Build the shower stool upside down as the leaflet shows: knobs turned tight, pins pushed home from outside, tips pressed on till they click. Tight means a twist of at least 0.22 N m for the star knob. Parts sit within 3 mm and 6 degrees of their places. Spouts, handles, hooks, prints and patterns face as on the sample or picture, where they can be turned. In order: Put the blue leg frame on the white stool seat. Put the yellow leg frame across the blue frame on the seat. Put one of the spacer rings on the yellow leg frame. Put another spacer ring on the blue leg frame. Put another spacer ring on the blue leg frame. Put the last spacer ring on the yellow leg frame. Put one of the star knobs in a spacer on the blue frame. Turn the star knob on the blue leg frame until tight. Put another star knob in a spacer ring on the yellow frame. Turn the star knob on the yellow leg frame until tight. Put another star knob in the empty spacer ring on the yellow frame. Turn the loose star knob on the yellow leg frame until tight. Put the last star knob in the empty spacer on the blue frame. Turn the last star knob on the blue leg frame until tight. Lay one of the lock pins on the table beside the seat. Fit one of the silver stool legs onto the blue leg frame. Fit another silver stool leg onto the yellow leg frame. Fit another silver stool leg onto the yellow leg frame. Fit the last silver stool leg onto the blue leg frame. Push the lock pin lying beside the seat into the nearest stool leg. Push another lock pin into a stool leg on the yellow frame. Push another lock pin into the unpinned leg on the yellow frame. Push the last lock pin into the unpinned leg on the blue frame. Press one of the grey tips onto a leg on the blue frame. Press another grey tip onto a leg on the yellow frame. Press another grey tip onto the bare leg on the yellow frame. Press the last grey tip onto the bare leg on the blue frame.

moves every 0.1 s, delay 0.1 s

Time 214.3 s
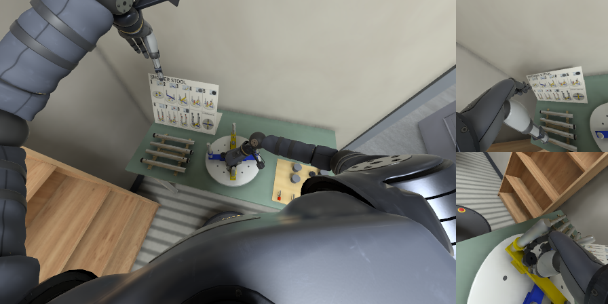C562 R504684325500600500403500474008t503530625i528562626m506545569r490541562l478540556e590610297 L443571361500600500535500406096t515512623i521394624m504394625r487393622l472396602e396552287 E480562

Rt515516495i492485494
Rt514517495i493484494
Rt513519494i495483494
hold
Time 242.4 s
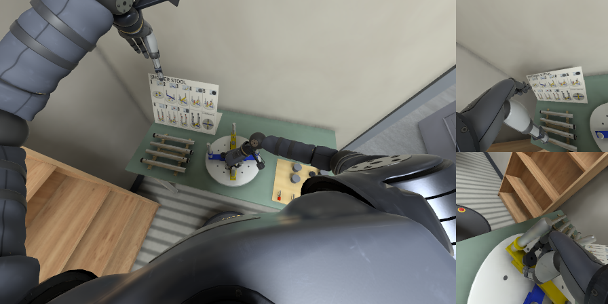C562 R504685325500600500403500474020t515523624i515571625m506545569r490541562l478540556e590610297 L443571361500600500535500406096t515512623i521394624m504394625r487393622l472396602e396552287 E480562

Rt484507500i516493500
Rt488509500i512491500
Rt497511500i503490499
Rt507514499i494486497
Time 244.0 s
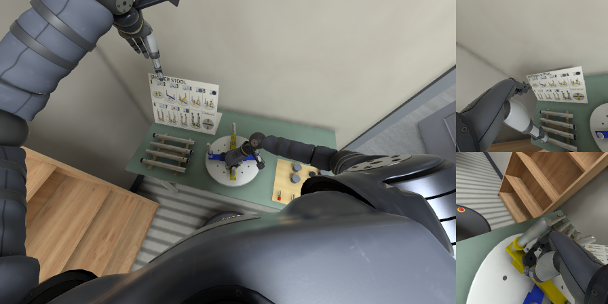C562 R504685325500600500403500474016t514525625i516567626m506545569r490541562l478540556e590610297 L443571361500600500535500406096t515512623i521394624m504394625r487393622l472396602e396552287 E480562

Rt501497499i500504499
Rt498498500i504502500
Rt490501500i510499500
Rt484505500i515495500
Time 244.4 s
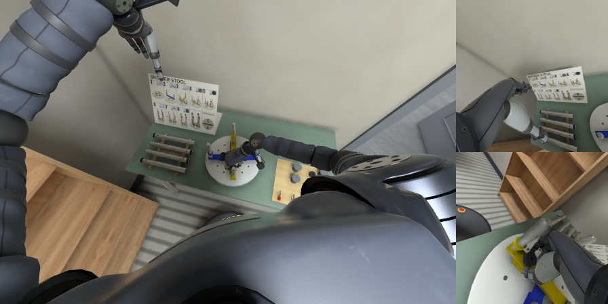C562 R504685325500600500403500474021t513522624i517571625m506545569r490541562l478540556e590610297 L443571361500600500535500406096t515512623i521394624m504394625r487393622l472396602e396552287 E480562

Rt484509500i514492500
Rt492510500i507491500
Rt504513499i498488498
Rt513517498i492484495
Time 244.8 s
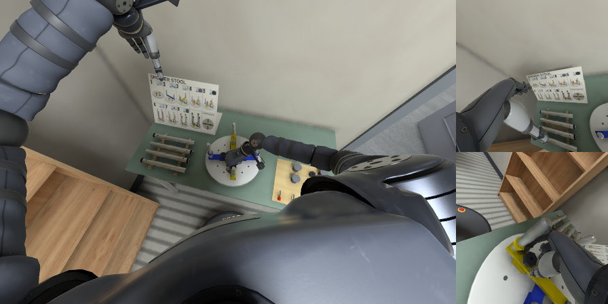C562 R504685325500600500403500474008t497531625i533563625m506545569r490541562l478540556e590610297 L443571361500600500535500406096t515512623i521394624m504394625r487393622l472396602e396552287 E480562

Rt514517497i490483494
Rt516511499i491486495
hold
Rt516512497i492485494
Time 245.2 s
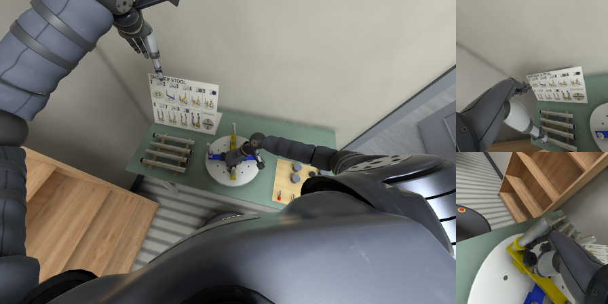C562 R504685325500600500403500474008t501531625i529563626m506545569r490541562l478540556e590610297 L443571361500600500535500406096t515512623i521394624m504394625r487393622l472396602e396552287 E480562

Rt515514496
Rt515516495i493484494
Rt514517494i493483493
Rt513519494i494483494
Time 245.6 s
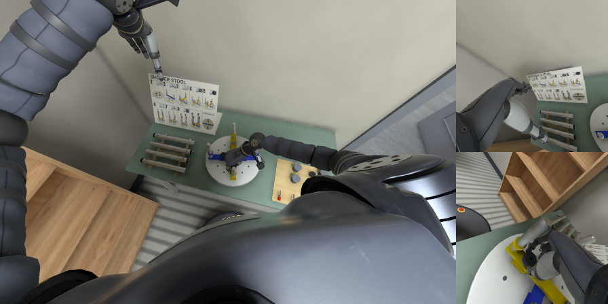C562 R503685325500600500403500474013t508527625i524565626m506545569r490541562l478540556e590610297 L444571361500600500535500406096t515512623i521394624m504394625r487393622l472396602e396552287 E480562

Rt512520494i496482494
hold
Rt502498499i497502499
Rt500496499i498505500
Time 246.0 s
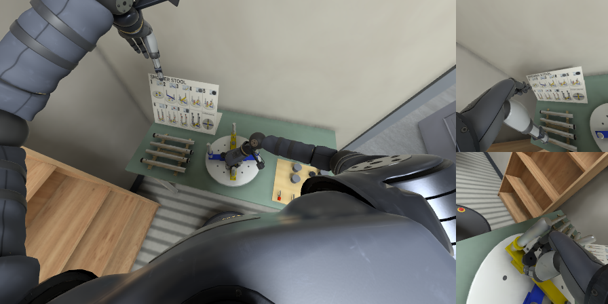C562 R503685325500600500403500474015t515526625i516567626m506545569r490541562l478540556e590610297 L443571361500600500535500406096t515512623i521394624m504394625r487393622l472396602e396552287 E480562

Rt498496499i501504500
Rt492499500i507501500
Rt486503500i513497500
Rt484508500i516493500
